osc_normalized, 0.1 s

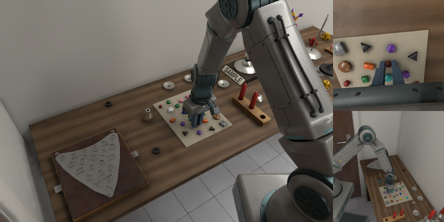R 234 -414 26, 1 0 -100, 88 48 1, 13. Base. Camera 381 229 746, -4 -70 -71, -100 3 2

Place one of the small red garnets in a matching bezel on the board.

[0.043, 0.015, 0.058, 0.000, 0.000, 0.000, 1.00, 0.000, 0.000, 0.000]
